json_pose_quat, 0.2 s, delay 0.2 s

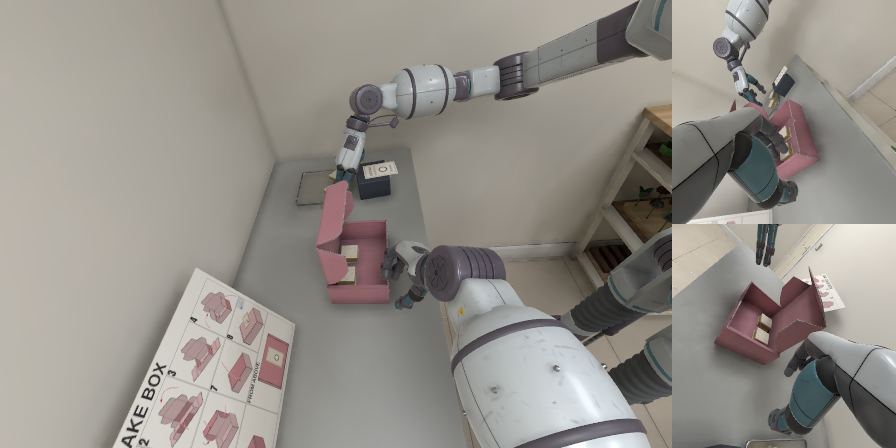R 693 -350 936, 27 -7 -96, 29 96 1, 40, tips 21 16 153, 21 100 154, 9 54 93. L 537 38 949, 42 4 -91, -24 97 -6, 50, tips 22 -23 153, 30 -93 154, 6 -93 154. Base. Camera 515 432 1549, 21 -69 -69, -98 -13 -17
{"right": {"position": [0.693, -0.350, 0.936], "rotation": [0.141, 0.144, 0.979, -0.016], "gripper": 0.040, "thumb": [0.021, 0.016, 0.153], "index": [0.021, 0.100, 0.154], "middle": [0.009, 0.054, 0.093]}, "left": {"position": [0.537, 0.038, 0.949], "rotation": [0.214, -0.122, 0.969, -0.005], "gripper": 0.050, "thumb": [0.022, -0.023, 0.153], "index": [0.030, -0.093, 0.154], "middle": [0.006, -0.093, 0.154]}, "base": [0.000, 0.000, 0.000]}

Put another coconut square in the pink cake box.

{"right": {"position": [0.736, -0.401, 0.916], "rotation": [0.124, 0.285, 0.950, -0.037], "gripper": 0.041, "thumb": [0.021, 0.015, 0.153]}, "left": {"position": [0.536, 0.038, 0.949]}}
